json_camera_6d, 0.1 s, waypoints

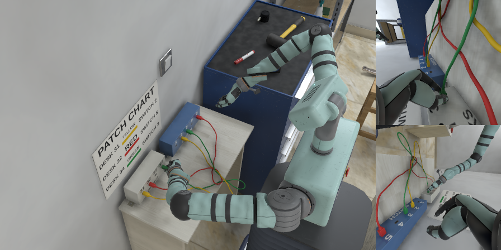R 137 -99 1773, -66 21 73, -44 67 -59, 16, tips 12 20 104, 13 59 105, 5 37 62. L -92 187 1762, -63 18 76, -47 69 -55, 1, tips 16 -31 104, 13 -51 106, 6 -38 53. Camera 2310, -1 -65 -76
{"right": {"position": [0.137, -0.099, 1.773], "rotation": [0.613, 0.710, 0.347, -0.441, 0.672, -0.594], "gripper": 0.016, "thumb": [0.012, 0.020, 0.104], "index": [0.013, 0.059, 0.105], "middle": [0.005, 0.037, 0.062]}, "left": {"position": [-0.092, 0.187, 1.762], "rotation": [0.619, 0.703, 0.351, -0.469, 0.689, -0.553], "gripper": 0.001, "thumb": [0.016, -0.031, 0.104], "index": [0.013, -0.051, 0.106], "middle": [0.006, -0.038, 0.053]}}

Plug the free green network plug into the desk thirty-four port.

{"right": {"position": [0.137, -0.099, 1.773], "rotation": [0.614, 0.709, 0.347, -0.441, 0.673, -0.593], "gripper": 0.016, "thumb": [0.013, 0.019, 0.104], "index": [0.013, 0.059, 0.105], "middle": [0.005, 0.037, 0.061]}, "left": {"position": [-0.095, 0.188, 1.761], "rotation": [0.621, 0.701, 0.351, -0.466, 0.690, -0.554], "gripper": 0.000, "thumb": [0.019, -0.065, 0.085], "index": [0.021, -0.015, 0.083], "middle": [0.005, -0.037, 0.053]}}
